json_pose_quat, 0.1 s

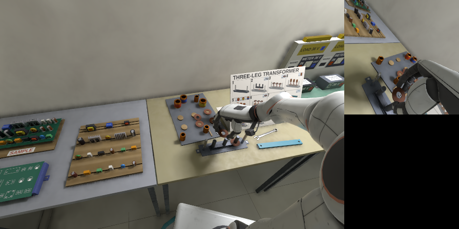R 512 30 111, 1 1 -100, 65 76 2, 40, tips 21 35 177, 34 96 178, 9 96 178, -14 60 80, -31 59 73. Base. Camera 19 174 711, 67 15 -73, 22 -98 0
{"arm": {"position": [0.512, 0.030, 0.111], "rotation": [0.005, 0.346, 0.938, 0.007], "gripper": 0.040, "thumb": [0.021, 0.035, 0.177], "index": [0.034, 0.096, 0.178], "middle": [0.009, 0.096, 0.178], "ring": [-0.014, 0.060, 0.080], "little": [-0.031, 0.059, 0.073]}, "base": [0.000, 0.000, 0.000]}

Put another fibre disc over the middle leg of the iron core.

{"arm": {"position": [0.502, 0.012, 0.102], "rotation": [0.001, 0.348, 0.937, -0.001], "gripper": 0.025, "thumb": [0.022, 0.043, 0.175], "index": [0.033, 0.092, 0.177], "middle": [0.009, 0.093, 0.177], "ring": [-0.015, 0.061, 0.080], "little": [-0.030, 0.059, 0.074]}}
